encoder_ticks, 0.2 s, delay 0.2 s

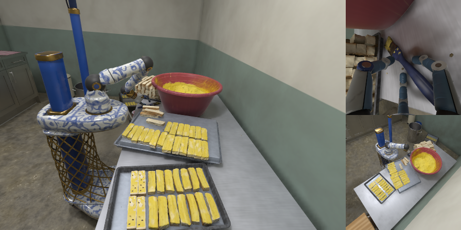R joints -25 68 46 131 34 -78 142, 325 398 844, 64 43 -64, -53 -36 -77, 44, tips 0 -30 146, 26 15 146, -26 15 147. Torso joints 584. Base. Camera 455 -985 1489, 7 88 -47, 100 -4 7
1760,2823,2571,3541,2439,1162,3666,44,0,-30,146,26,15,146,-26,15,147,584,0,0,2048

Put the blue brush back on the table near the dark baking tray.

1754,2832,2567,3542,2435,1153,3671,20,0,-18,146,17,10,146,-17,10,146,584,0,0,2048
